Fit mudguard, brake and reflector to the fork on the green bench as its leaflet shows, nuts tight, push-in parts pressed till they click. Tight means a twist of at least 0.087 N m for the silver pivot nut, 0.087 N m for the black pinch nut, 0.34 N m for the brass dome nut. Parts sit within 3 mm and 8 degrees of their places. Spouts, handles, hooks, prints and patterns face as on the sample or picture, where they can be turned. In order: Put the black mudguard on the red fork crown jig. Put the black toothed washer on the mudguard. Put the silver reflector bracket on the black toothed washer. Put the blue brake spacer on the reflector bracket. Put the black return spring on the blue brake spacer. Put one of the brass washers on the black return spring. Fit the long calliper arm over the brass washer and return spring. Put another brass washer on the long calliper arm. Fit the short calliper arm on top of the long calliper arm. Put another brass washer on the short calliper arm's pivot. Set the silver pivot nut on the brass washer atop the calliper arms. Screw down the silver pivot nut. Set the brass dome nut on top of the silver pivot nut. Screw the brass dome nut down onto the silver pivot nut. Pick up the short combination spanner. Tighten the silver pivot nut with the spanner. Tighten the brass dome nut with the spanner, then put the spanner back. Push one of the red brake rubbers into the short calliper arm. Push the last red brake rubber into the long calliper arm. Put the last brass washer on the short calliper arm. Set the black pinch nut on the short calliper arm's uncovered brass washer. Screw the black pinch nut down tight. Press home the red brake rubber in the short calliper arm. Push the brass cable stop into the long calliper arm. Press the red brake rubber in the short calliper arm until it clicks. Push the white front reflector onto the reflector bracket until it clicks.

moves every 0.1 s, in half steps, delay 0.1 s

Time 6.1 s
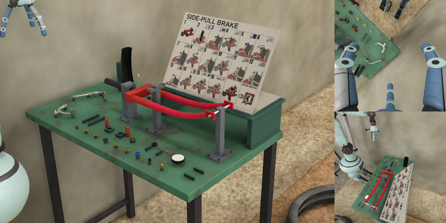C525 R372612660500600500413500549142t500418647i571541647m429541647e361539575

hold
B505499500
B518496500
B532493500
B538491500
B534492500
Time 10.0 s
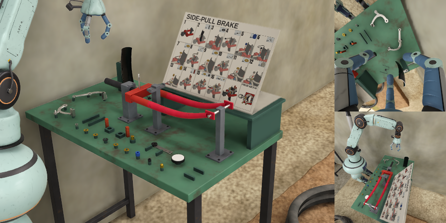C525 R423634708488599496528507596068t500450647i533519641m467519641e393560633

R571540562502568505500t500512490i491495496m509495496
R567540561504568506500t500512488i491495499m509495499
R567542561505570504500t500511492i495497500m505497500
R561538556503566503500t500509496i496497500m504497500
R544530544503556503500t500507498i496498500m504498500
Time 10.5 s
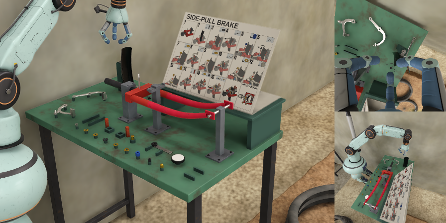C525 R442646725483598507580510559035t500469634i519511633m481511633e407582647

R530524530506546502500t500505499
R514510514504526501500t500504500
R503502503502508501500t500503500i498499499m502499499
R499500502t500507497i493495495m507495495
Rt500502499i498499499m502499499
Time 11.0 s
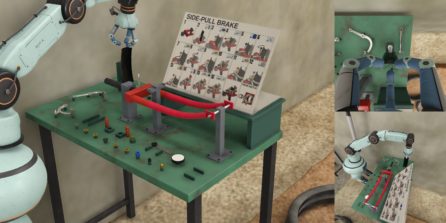C525 R449651732484598514595511530023t500477633i516509633m484509633e412591651

Rt500505497i494496496m506496496
Rt500501502i504502503m496502503
R497508501
R492524504t500499502i505503503m495503503
R492534505
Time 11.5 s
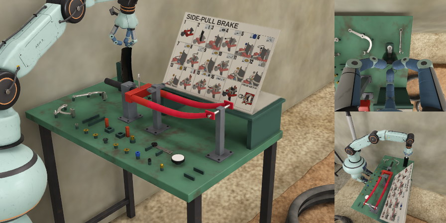C525 R449651732484598515595511530017t500482632i514508632m486508632e412591650

R494532504501500498500
R497524503
hold
hold
hold
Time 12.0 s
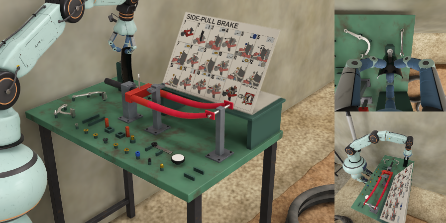C525 R448658733485598515595510530020t500482633i516509633m484509633e411591651

Rt500505500i495497500m505497500
R500500500
Rt500505500i495497500m505497500
Rt500504500i495497500m505497500
Rt500504500i495497500m505497500
Rt500504500i495497500m505497500
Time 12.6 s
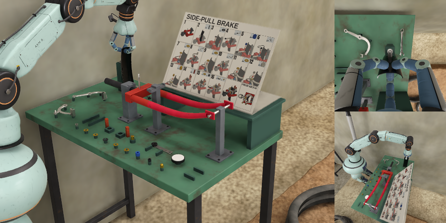C525 R448658733485598515595510530008t500488633i510506633m490506633e411591651

Rt500500499i499499499m502499499
Rt500503497i494497495m506497495
Rt500507494i490495491m510494490
Rt500509493i487494489m513493488
Rt500508494i488496491
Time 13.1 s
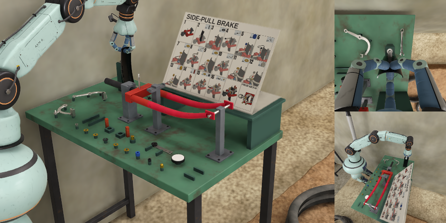C525 R448658733485598515595510530002t500490632i508502632m492505633e411591651

Rm513492489
hold
Ri489497492
hold
R500494500
R500482500
R500474500
R500474500i488498492m513491489
R500482500
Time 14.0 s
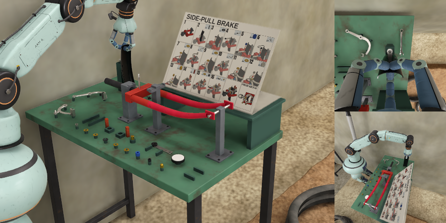C525 R448655733485598515595510530002t500490632i507502632m491505633e411590651

R500492500
hold
hold
R505480493
R511458483
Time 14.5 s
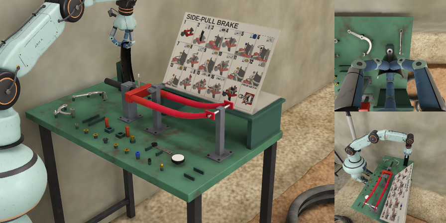C525 R448653733485598515595510530002t500490632i507502632m491505633e411590651

R517440464t500508495i488499493m513490488
R525432448498500499500
R530428434
R530434428
R532436422498502499500i488501493
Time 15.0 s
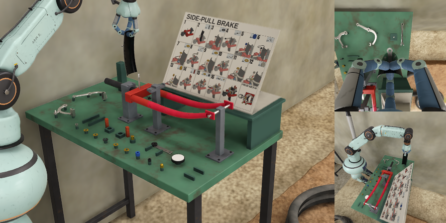C525 R454636720485598514595510530001t500491632i507502632m491505633e411581643

R534440419
R532444418
R531448415
R531450414
R530452411
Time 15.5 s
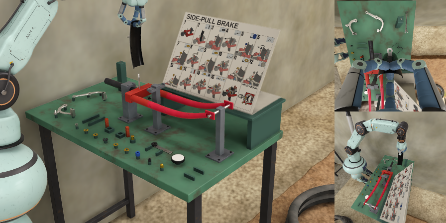C525 R463620698486598514595510529001t500491632i507502632m491505633e411567630

R529458408498502499500
R527462408
R524468404
R522480404498500499500i488502494m513489487
R520498403
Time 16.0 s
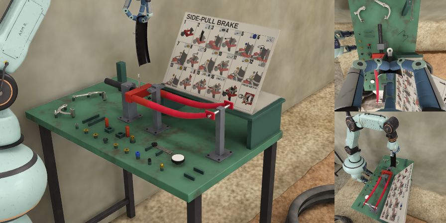C525 R470610673486598514596509528001t500491632i507502632m491505633e408557616

R515518412
R508546431496502499500
R502566454
R500564477
R499550491t500506495i489503494m514489486
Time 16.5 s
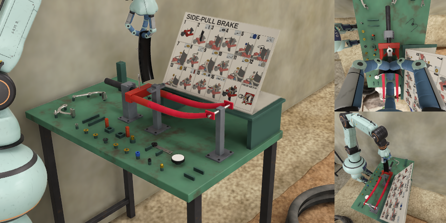C525 R473621654487598513596509527001t500491632i506502632m491505633e404552608

R501528498
hold
R500498500501500498500
hold
hold
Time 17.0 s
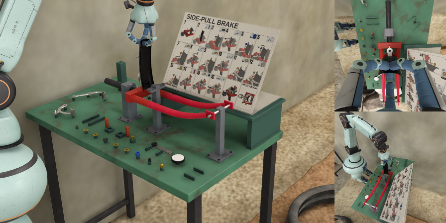C525 R473626654488598513596508527001t500491632i506502632m491505633e404552608

R497516501498500499500
R497534503495498496500
R496548505494498494500
R494554504494498494500
R495548502
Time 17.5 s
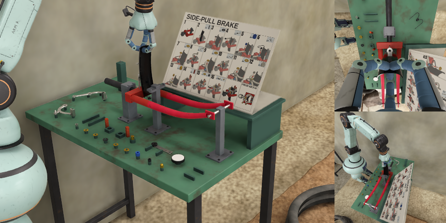C525 R472632654490599510596507528001t500491632i506502632m491505633e404552609

R499534502
R500518500
Ri489504495m514488485
hold
hold
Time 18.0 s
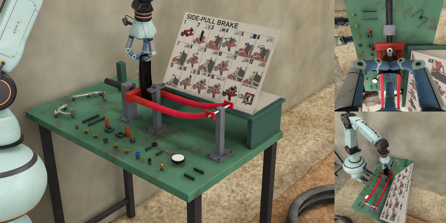C525 R472640654491599509596506528001t500491632i506502632m491505633e404552610

hold
R500502500
R501504498
R501508498
R500510500
R500510500
R500508500
